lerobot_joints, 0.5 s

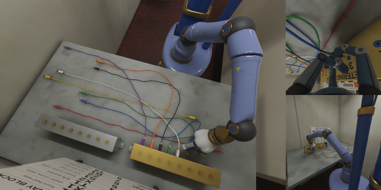R joints -32 38 -20 73 -11 59 19, 651 112 46, 31 -29 -91, 95 9 29, 19, tips 0 27 98, 12 4 130, -12 4 130. Torso joints 397. Base. Camera 706 -96 676, -34 -9 -94, -30 95 2
{"j1.pos": -31.7, "j2.pos": 37.6, "j3.pos": -19.7, "j4.pos": 73.1, "j5.pos": -11.2, "j6.pos": 58.7, "j7.pos": 19.1, "grip.pos": 14, "thumb_x.pos": 0.0, "thumb_y.pos": 27.4, "thumb_z.pos": 98.5, "index_x.pos": 12.1, "index_y.pos": 3.6, "index_z.pos": 130.3, "middle_x.pos": -12.3, "middle_y.pos": 3.6, "middle_z.pos": 130.3, "t1.pos": 396.9, "forward.pos": 0.0, "left.pos": 0.0, "turn_left.pos": 0.0}

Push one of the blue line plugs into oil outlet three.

{"j1.pos": -31.5, "j2.pos": 38.3, "j3.pos": -19.7, "j4.pos": 71.9, "j5.pos": -11.5, "j6.pos": 58.0, "j7.pos": 18.9, "grip.pos": 3, "thumb_x.pos": 0.0, "thumb_y.pos": 27.3, "thumb_z.pos": 98.5, "index_x.pos": 1.5, "index_y.pos": 2.5, "index_z.pos": 124.4, "middle_x.pos": -2.0, "middle_y.pos": 2.5, "middle_z.pos": 123.7, "t1.pos": 396.9, "forward.pos": 0.1, "left.pos": 0.0, "turn_left.pos": 0.0}
